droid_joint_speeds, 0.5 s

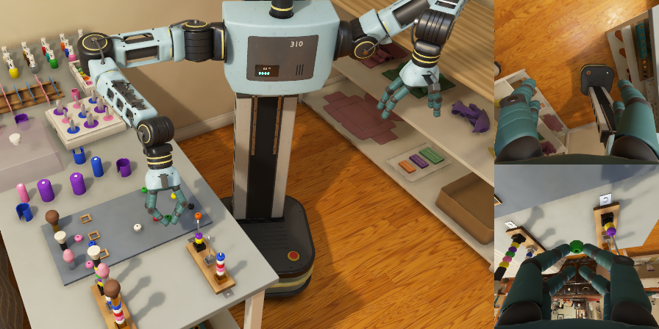R joints 103 80 -114 118 70 -53 -57, 509 -326 138, 49 9 -86, -19 98 -1, 15, tips 18 -16 131, 19 16 131, -19 11 129, -19 -8 129. L joints -9 130 31 111 -47 90 -54, 385 276 361, 0 0 -100, 0 -100 0, 112, tips 19 66 131, 19 -66 131, -19 -66 131, -19 66 131. Torso joints 693. Base. Camera 1333 -246 1076, -73 10 -68, 10 99 4

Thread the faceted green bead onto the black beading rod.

[0.03, -0.35, 0.04, 0.01, -0.05, -0.10, 0.37, 0.99, 0.000, -0.004, 0.001, 0.000, 0.000, 0.000, 0.000, 0.000, 0.000, 0.000, 0.000, 0.000, 0.00, -0.01, -0.01, 0.02, -0.01, -0.01, 0.01, 0.00, 0.000, 0.000, 0.000, 0.000, 0.000, 0.000, 0.000, 0.000, 0.000, 0.000, 0.000, 0.000, 0.005, 0.000, 0.000, 0.000]
